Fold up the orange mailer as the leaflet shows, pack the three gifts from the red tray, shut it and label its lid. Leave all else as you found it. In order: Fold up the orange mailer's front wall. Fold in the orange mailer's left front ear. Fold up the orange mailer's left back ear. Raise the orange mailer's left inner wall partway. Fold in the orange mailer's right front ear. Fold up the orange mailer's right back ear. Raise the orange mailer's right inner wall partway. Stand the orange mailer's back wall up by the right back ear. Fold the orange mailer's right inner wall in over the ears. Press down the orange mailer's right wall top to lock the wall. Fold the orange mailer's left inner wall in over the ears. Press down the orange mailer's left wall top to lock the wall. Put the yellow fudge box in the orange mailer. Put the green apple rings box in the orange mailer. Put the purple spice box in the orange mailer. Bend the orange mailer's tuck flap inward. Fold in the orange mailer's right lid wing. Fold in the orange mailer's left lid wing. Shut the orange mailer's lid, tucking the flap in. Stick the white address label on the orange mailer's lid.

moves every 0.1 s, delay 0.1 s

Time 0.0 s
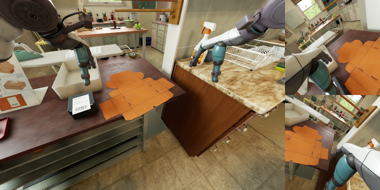C542 R571554345500600500475500597119t521486652i530630654m506630655e668551271 L445554340500600500526500403119t522514652i530370654m506370654e357534258 E485542

hold
E509499
E532498
E565495
E598493
E623490
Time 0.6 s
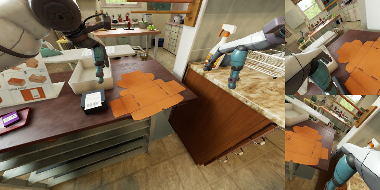C542 R590554332500600500491500600119t521486652i530630654m506630655e673552243 L464555348500600500510500400119t522514652i530370654m506370654e364535282 E495542

E636490
E634490
E619491
E591493
E555496
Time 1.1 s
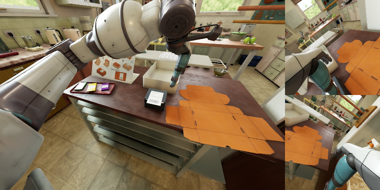C539 R637555253500600500556500583119t521486652i530630654m506630655e646553131 L550556345500600500445500417119t522514652i530370654m506370654e431536357 E534539

hold
hold
hold
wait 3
E498501
E481513
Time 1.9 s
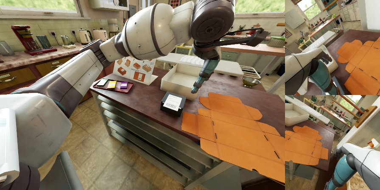C538 R640556235500600500567500575119t521486652i530630654m506630655e632553113 L566556338500600500434500425119t522514652i530370654m506370654e449536366 E542538

E454533
E426552
E414561
E425553
hold
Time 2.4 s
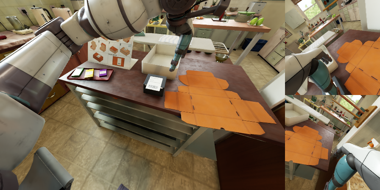C548 R633551270500600500546500589119t521486652i530630654m506630655e656549150 L536552351500600500455500411119t522514652i530370654m506370654e416532349 E527548

hold
hold
hold
hold
hold
hold
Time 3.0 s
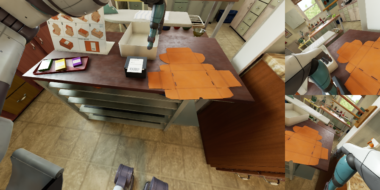C555 R624549292500600500531500595119t521486652i530630654m506630655e666546177 L515549356500600500470500405119t522514652i530370654m506370654e397529335 E518555

R500499500 L500499500
R500496500e500495499 L500496500e503505501
R500490500e500490498 L500490500e506508502
R500484499e499485499 L500485499e507504502
R499481499e499484501 L500480499e507499501
R499476500e499482503 L500476500e508495500
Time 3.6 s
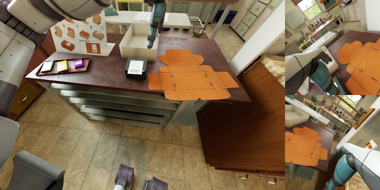C555 R625548293500600500531500595119t521486652i530630654m506630655e667548178 L516549357500600500470500405119t522514652i530370654m506370654e400536337 E518555

R500472500e500482506 L500472500501500500500e508491500
R500474500e500484506 L500474500e507489500
R500479501501500500500e499485503 L500479500e506489499
R500479501e499483502 L500480500e505488499
R500480500e499482501 L500480500e504487499
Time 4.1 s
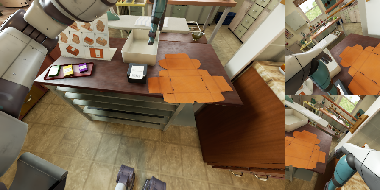C555 R626546296500600501531499595119t521486652i530630654m506630655e667550183 L516547360500600501470501405119t522514652i530370654m506370654e404543339 E518555

R500481499e499483501 L500481500e504488499
R500482500e499483501 L500481500e504488499
R500481500e499483502 L500482500e504488498
R499480500e499481501 L500480500e503486498
R499480500e499480500 L500480500e503485498
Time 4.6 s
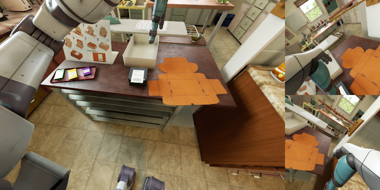C555 R626546298500600501531499595119t521486652i530630654m506630655e668551186 L517546362500600501470501405119t522514652i530370654m506370654e407547341 E518555

R500480500e499481501 L500480499e503486498
R500481500e499481499 L500481500e503486497
R500479500e499479499 L500479500e503484497
R500479500e499479499 L500479500e503485497
R500481500e499481499 L500481500e504487496
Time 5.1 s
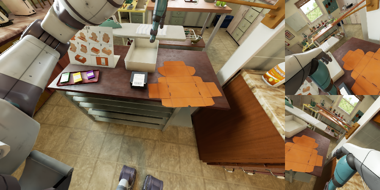C555 R627547301500600501531499595119t521486652i530630654m506630655e668552190 L518547365500600501470501405119t522514652i530370654m506370654e410550343 E518555

R500481500e498480498 L500482500e504487495
R500482500e498477497 L500482500e503487494
R500486500e498477495 L500486500e502489493
R500492501e498481494 L500493501e503495493
R500498501499500500500e499490497 L501499501499500500500e505503496
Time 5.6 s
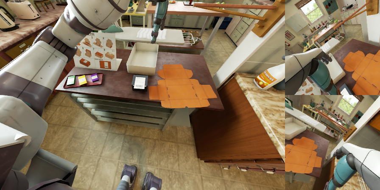C555 R629551306499600501531499595119t521486652i530630654m506630655e669554193 L520551371500600501470501405119t522514652i530370654m506370654e413557345 E518555

L501502501e505507499
hold
hold
hold
hold
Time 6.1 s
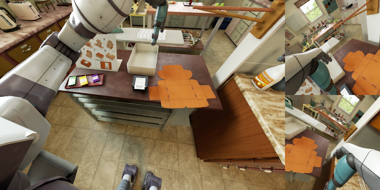C555 R629553307499600500531500595119t521486652i530630654m506630655e669554193 L520554372500600500470500405119t522514652i530370654m506370654e415560345 E518555

R500499500 B499498499
L500500500 B498492497
B497485495
B495478493
B493473491
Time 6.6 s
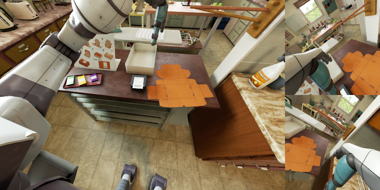C555 R630553307500600500531500595119t521486652i530630654m506630655e669554194 L520554372501600500470500405119t522514652i530370654m506370654e414560345 E518555

B492469489
B492467488
B493467489
B493470490
B494474491
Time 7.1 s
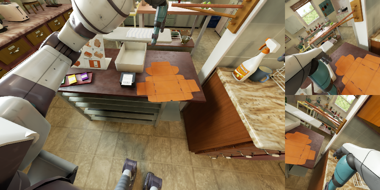C555 R629553307499600500531500595119t521486652i530630654m506630655e667554195 L520553372500600500470500405119t522514652i530370654m506370654e413560346 E518555

B495480492
B497487495
B499494498
hold
hold
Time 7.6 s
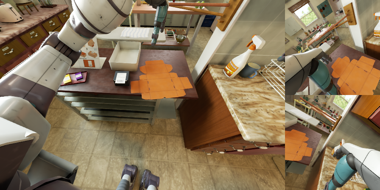C555 R629553308499600500531500595119t521486652i530630654m506630655e668554194 L520553372500600500470500405119t522514652i530370654m506370654e414560346 E518555

hold
hold
hold
R500504502504500505500 L493518498503503496500t500498501i500502501m500503500e472509489
R497508505508501511500 L483538498507506491500t500494501i500506501m500506500e447524475
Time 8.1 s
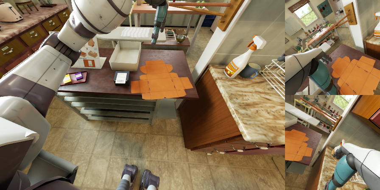C555 R629553308499600501531500595119t521486652i530630654m506630655e668554194 L520554372501600501469501405119t522514652i530370654m506370654e415560345 E518555

R494508505509501513500 L476546497508507489500t500491501i500509501m500509500e440534466
R494506505509501513500 L476544496508507489500t500490501i500510500m500510500e442533461
R497508506510501513500 L479545497508507489500t500490500i500509500m500511500e442528457
R499509506510501513500 L481545498508507489500t499490500i500509500m500511500e443523453
R497509506510501513500 L481546497508507489500t499490500i500510500m500511500e445517450
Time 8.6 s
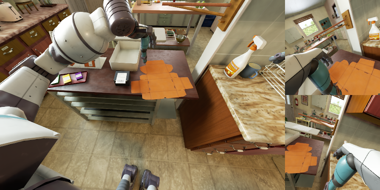C555 R626557312476596517533492594119t521486652i530630654m506630655e667541174 L510578371520597514459521411094t522499653i530385655m506385654e386574327 E518555

R496508506510501513500 L480545497508507489500t500490500i500511500m500510500e448509449
R495509506510501513500 L479546498507507489500t500489500i500511500m500510500e452504449
R496510507509501513500 L480545498507506489500t500490500i500510500m500511500e458500452
R497511506509501513500 L481545498508506489500t500491500i500510500m500511500
R498510506508501512500 L483543498507506490500t500491500i500511500m500511500
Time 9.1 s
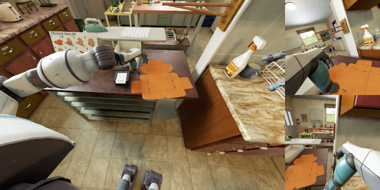C555 R623561316457585531537485592119t521486652i530630654m506630655e663522162 L502599370539589523455540420064t521484653i530401655m506400654e360579301 E518555

R499505504506501508500 L488528499504504494500t500491500i500505500m500505500
R499502502 L495511500502502497500t500492500i500505500m500505500
Lt501496499i500506499
Lt500501500i500502500m500501500
Lt500499500i500501500m500501500
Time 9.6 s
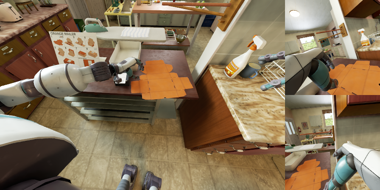C555 R622563318447576538540482590119t521486652i530630654m506630655e662521161 L497611370549583527454551427039t522473653i530414654m506412654e352580290 E518555

Lt500491499i500505499m500503499
Lt500499500i501500500m500501500
L499500500t500501500i500499500
hold
Lt500501500
hold
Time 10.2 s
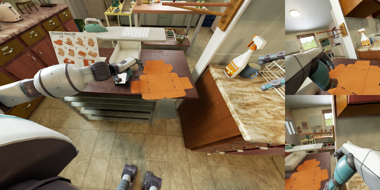C555 R622563318447576538540482590119t521486652i530630654m506630655e662521161 L497611370549583526454550427037t521471653i530414654m506413654e352579290 E518555

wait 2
R499500501500500502500
R497501502500501505500
R494501505500502508500
R491501507500502511500
R489502509500502515500
R487502511500503519500
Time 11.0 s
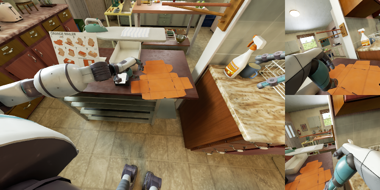C555 R619563320440569539544487589119t521486652i530630654m506630655e663524163 L497611370549583527454550427037t521471653i530414654m506413654e352579290 E518555

R486502513499504523500
R485501515499504526500
R484501517498505529500
R485501519497505531500
R486502521497505534500
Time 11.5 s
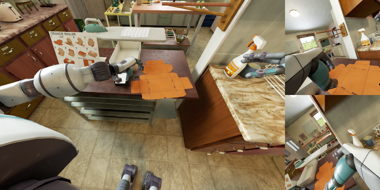C555 R611563326420542543550507586119t521486652i530630654m506630655e666536169 L497611370549583527454550427037t521471653i530414654m506413654e352579290 E518555

R487502522496506537500
R488504523494506539500e502533521
R490506525493506540500e500534525
R491508527492506541500e498539526
R492514527490506542500e496540525
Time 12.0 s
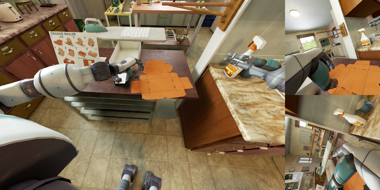C555 R604561340416482552537552577119t521486652i530630654m506630655e667556181 L497611370549583527454550427037t521471653i530414654m506413654e352579290 E518555

R494517528488506543500e494539525
R493521528487506543500e492538526
R491527528486505543500
R490532528486505543500
R487536527485505543500e486536527
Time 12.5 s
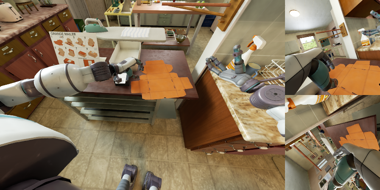C555 R602570356456441568488579560119t521486652i530630654m506630655e663578196 L497612370549583527454550427037t521471653i530414654m506413654e352580290 E518555

R483540525483504542500e484536526
R479543523482504540500e484533526
R475544521483504538500e483530526
R472544519483503536500e481528525
R469543516483502534500e481526523
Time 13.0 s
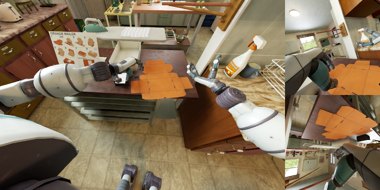C555 R595593370508452587433562541119t521486652i530630654m506630655e654598210 L497611369549583526454550427037t521471653i530414654m506413654e352579290 E518555

R465543512482502531500e481524522
R464540509483502529500e481522520
R464535507484501527500
R464533505485501524500
R466528503487501520500
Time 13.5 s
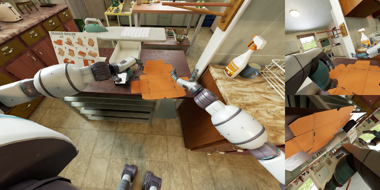C555 R577617377529492596408525530119t521486652i530630654m506630655e642612221 L497611370549583527454550427037t521471653i530414654m506413654e352579290 E518555

R468526501488500518500
R472521501489500515500
R477516500491500512500
R481512499493500509500
R487509499495500507500
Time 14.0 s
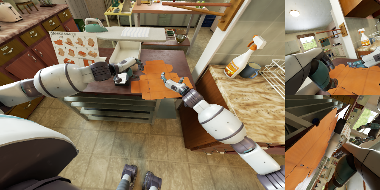C555 R561632378528522594404501528119t521486652i530630654m506630655e634620228 L497611370549583527454550427037t521471653i530414654m506413654e352579290 E518555

R493504500
R497501500499500501500
hold
hold
hold
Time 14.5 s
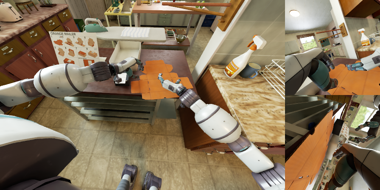C555 R557634378526528592404496528119t521486652i530630654m506630655e632621229 L497611370549583527454550427037t521471653i530414654m506413654e352579290 E518555

R500501505493498501500e512482515
R499503509485495502500e522462532
R500503512481494503500e526448540
R499505512481494503500e523444542
R500503512481493502500e518443542
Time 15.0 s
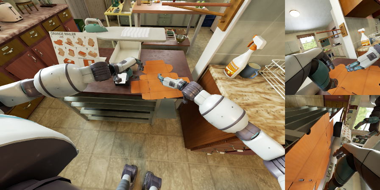C555 R556636381519547586403499523119t521486652i530630654m506630655e639609239 L497611370549583527454550427037t521471653i530414654m506413654e352580290 E518555

R500503512480493502500
R500503512480494503500
R500504512480494503500
R499504513480494502500
R499503514480494502500
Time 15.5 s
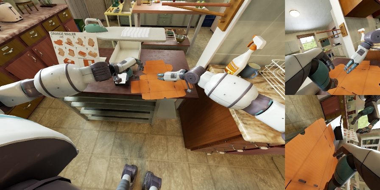C555 R555640386507574566401500511119t521486652i530630654m506630655e644583260 L497611370549583527454550427037t521471653i530414654m506413654e352580290 E518555

R497504513481494502500
R498504513481494503500
R498504513481495503500
R497504512482495502500
R497503507489497501500
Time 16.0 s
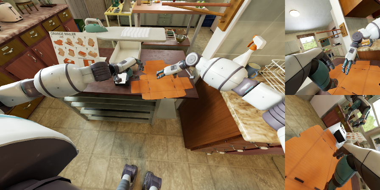C555 R553643392497593537400497499119t521486652i530630654m506630655e633578277 L497611370549583527454550427037t521471653i530414654m506413654e352580290 E518555

hold
R501500499
hold
R501501500
R500510500
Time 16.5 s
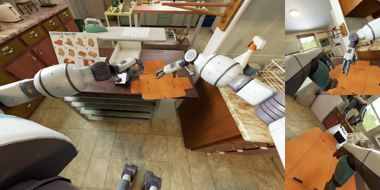C555 R553643393496595531400496498119t521486652i530630654m506630655e628578282 L497611370549583527454550427037t521471653i530414654m506413654e352580290 E518555

R501517499
R502519499500500499500
R502515500
R501514499
R500512499
